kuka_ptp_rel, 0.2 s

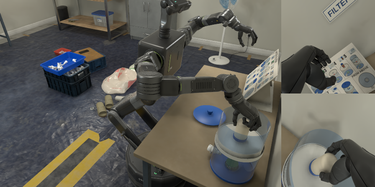R joints 124 57 -117 105 -100 56 -136, 539 -270 273, -1 0 -100, 99 12 -1, 47, tips 15 15 124, 24 77 125, 6 78 125, -10 41 65, -21 39 59. L joints 110 98 -78 130 -105 64 -144, 411 390 376, 35 -1 -94, -94 0 -35, 38, tips 15 -21 124, 21 -73 125, 4 -74 125, -12 -73 122, -28 -76 109. Torso joints 249. Base. Camera 558 -1103 940, -45 70 -56, 85 52 -3

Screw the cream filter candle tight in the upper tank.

R: PTP_REL {A1 0.21, A2 -4.82, A3 -0.65, A4 1.12, A5 -6.60, A6 11.06, A7 24.96}
R: GRIP(29.8)
R: SET_thumb({thumb_x 3.4, thumb_y 22.0, thumb_z -10.2})
R: SET_index({index_x -1.3, index_y -11.5, index_z -3.1})
R: SET_middle({middle_x -0.8, middle_y -11.1, middle_z -4.3})
R: SET_ring({ring_x 0.0, ring_y 0.0, ring_z -1.0})
R: SET_little({little_x 0.0, little_y 0.0, little_z -1.0})
L: PTP_REL {A1 -0.01, A2 -0.06, A3 0.00, A4 -0.03, A5 -0.03, A6 0.01, A7 0.03}
L: GRIP(37.4)
